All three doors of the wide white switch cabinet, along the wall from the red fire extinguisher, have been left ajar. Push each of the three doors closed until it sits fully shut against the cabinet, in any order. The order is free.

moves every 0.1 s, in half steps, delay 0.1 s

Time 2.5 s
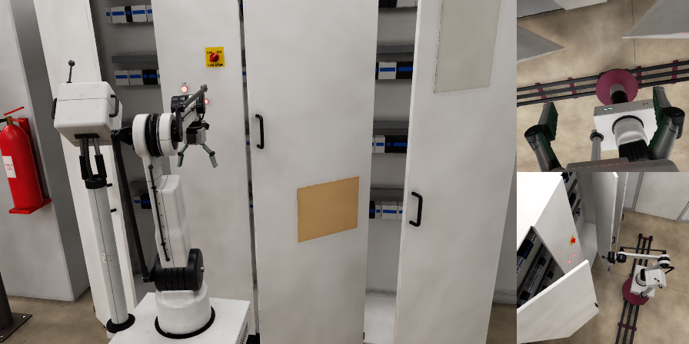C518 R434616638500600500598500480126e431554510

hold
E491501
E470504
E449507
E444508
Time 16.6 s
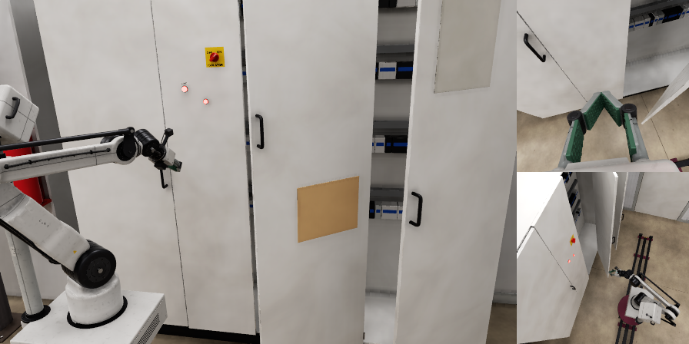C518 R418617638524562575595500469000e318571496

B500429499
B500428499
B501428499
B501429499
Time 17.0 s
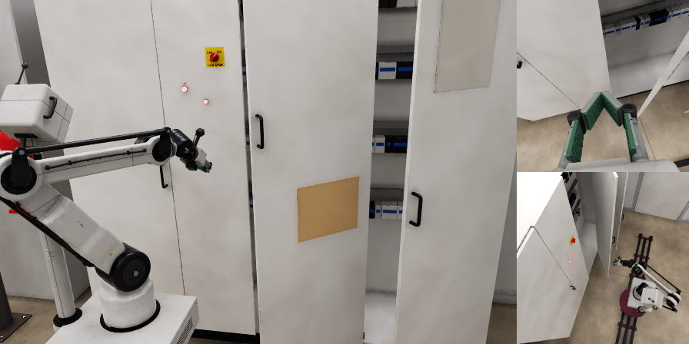C518 R448617632524562575595500469000e348571490

B500430499
B500432499
B501435499
B501439499
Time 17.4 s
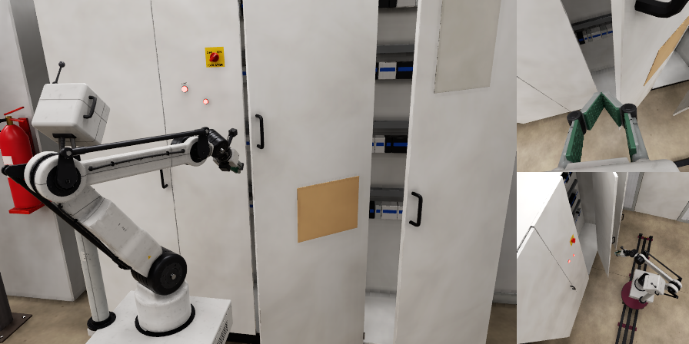C518 R479617626525562574595500469000e378571484

B500443499
B500448500
B501453500
B501459499
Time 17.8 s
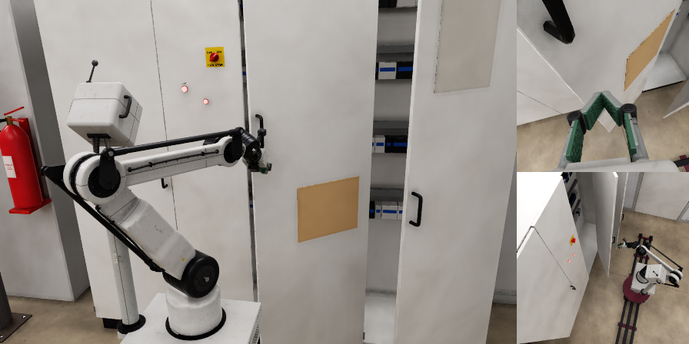C518 R503617620525562574595500468000e402571479

B500465499
B500472500
B501480500
B500487500
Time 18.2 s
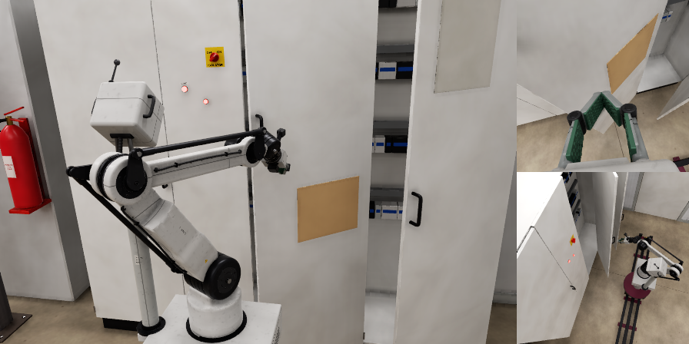C518 R519617617525562574595500468000e418571476

hold
hold
hold
hold
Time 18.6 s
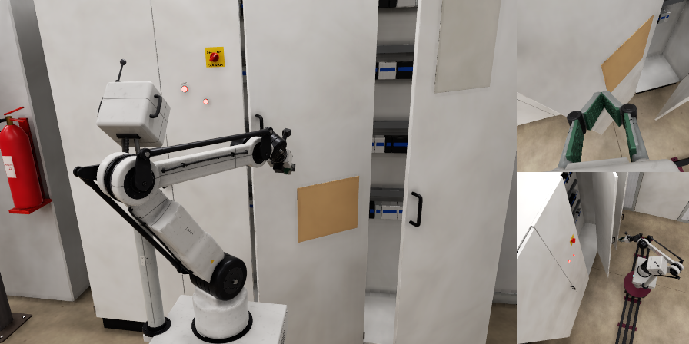C518 R522617617525562574595500468000e421571475

hold
hold
hold
R507500529500490500500
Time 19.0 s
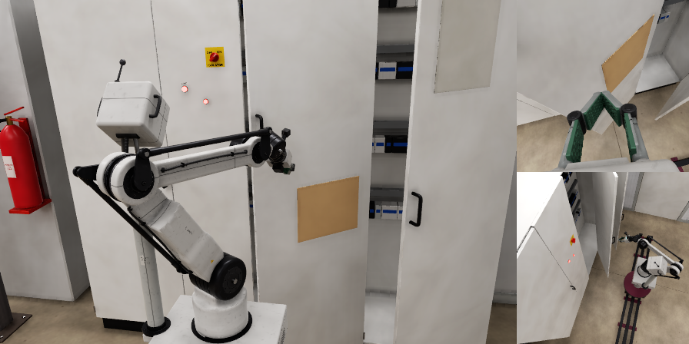C518 R522617617525562574595500468000e421571475

R513500561500478500500
R523500593500466500500
R524500609500458500500
R521500614500456500500
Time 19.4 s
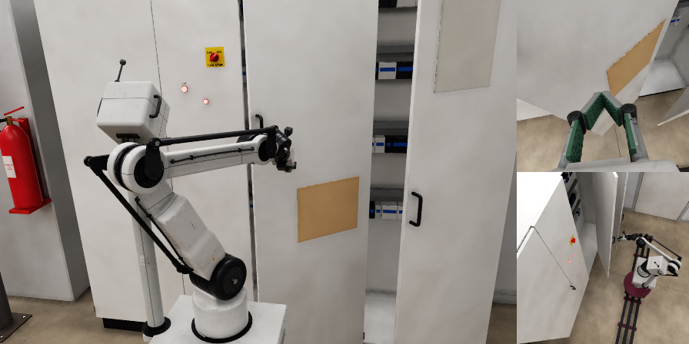C518 R524617625517562576598500478000e428565483

R519500615500460500500
R507500603500472500500
R495500589500484500500
R481500580
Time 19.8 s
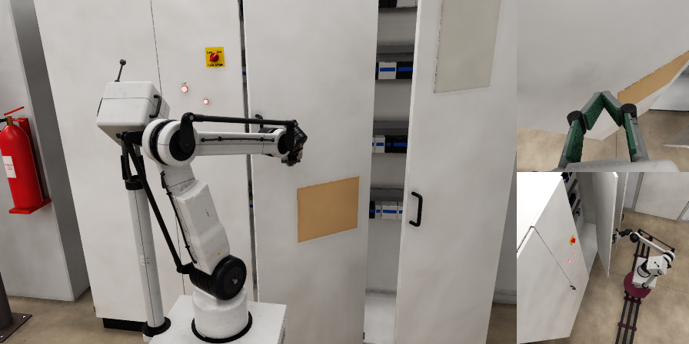C518 R527617644500562578600500501000e444556501

R475500579500502500500
R467500591500508500500
R464500606500512500500
R467498608502512500500
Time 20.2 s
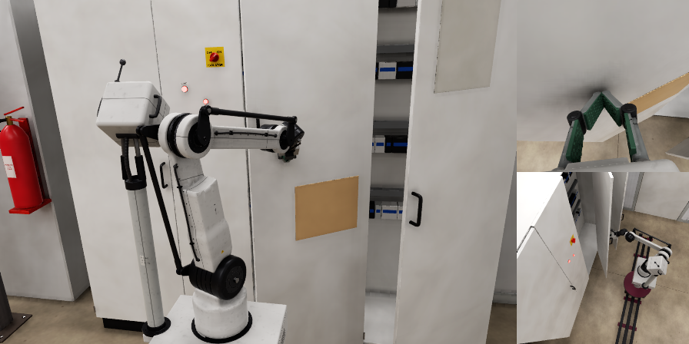C518 R523617658499563578600500502000e452554507

R469498611502512500500
R474500614502512500500
R479500615500512502500
R484500614500512502500
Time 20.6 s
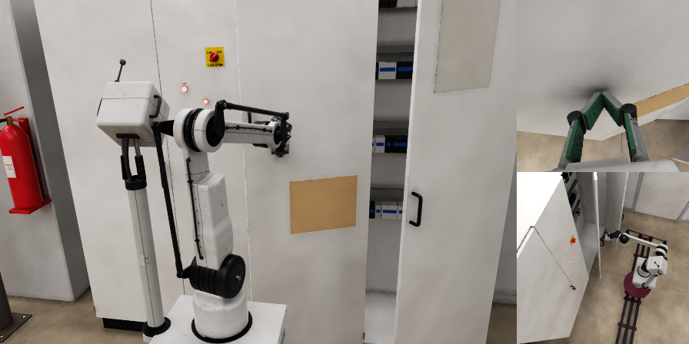C518 R518617677505562578600500494000e460553516

R490500611500512500500
R494500602502512500500
R498500591502510500500
R502498575502508500500
